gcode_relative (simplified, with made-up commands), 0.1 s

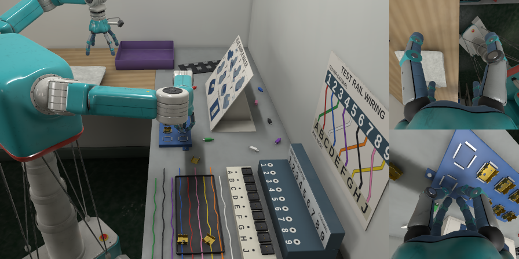R 450 -353 58, -1 0 -100, 84 54 -1, 17, tips 0 -15 123, 15 0 123, 0 15 123, -14 0 123. L 410 88 276, 0 0 -100, 0 -100 0, 126, tips 0 73 123, 73 0 123, 0 -73 123, -73 0 123. Base. Camera -362 -1169 870, 60 55 -58, 69 -73 2

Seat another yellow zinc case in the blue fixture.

T1 G91 G1 X-2.0 Y-4.9 Z2.4 A0.0 B0.0 C7.8 S28.8
T1 M100 (thumb) 0.0 -4.0 -0.5
T1 M100 (index) 3.8 0.0 -0.1
T1 M100 (middle) 0.0 3.8 -0.1
T1 M100 (ring) -3.8 0.0 -0.1
